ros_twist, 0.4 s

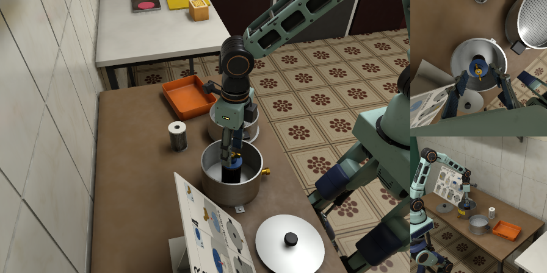R 482 -103 143, 1 0 -100, -70 -72 0, 62. Camera 701 436 761, -19 -69 -70, -96 29 -3

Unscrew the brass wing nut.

twist: {linear: {x: -0.001, y: 0.001, z: -0.001}, angular: {x: 0.01, y: 0.00, z: -2.25}}
gripper: {position: 0.062}
